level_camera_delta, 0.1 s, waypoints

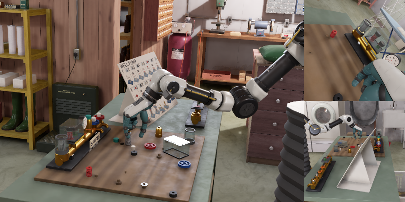R -39 512 1313, 0 100 0, -95 0 -31, 18, tips 15 24 125, 15 70 125, 6 43 74, -10 40 66, -21 39 60. Base. Camera 1482, 1 28 96, 100 -4 0

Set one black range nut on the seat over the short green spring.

R500543500500501501501t500500500i500500500m500500499r500500500l500500499 B500500501
